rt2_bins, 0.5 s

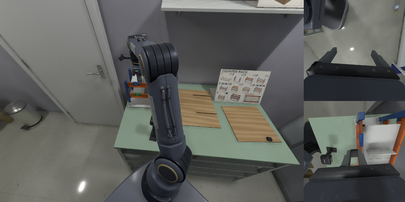R 488 -413 282, -1 0 -100, 67 -74 0, 21. L 90 441 252, 0 0 -100, -34 94 0, 110. Base. Head -45 48. Camera 27 -56 743, 47 -47 -75, -71 -71 0

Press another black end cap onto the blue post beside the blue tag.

0 195 161 129 128 128 125 255 129 128 128 128 128 128 0 128 128 128 128 128
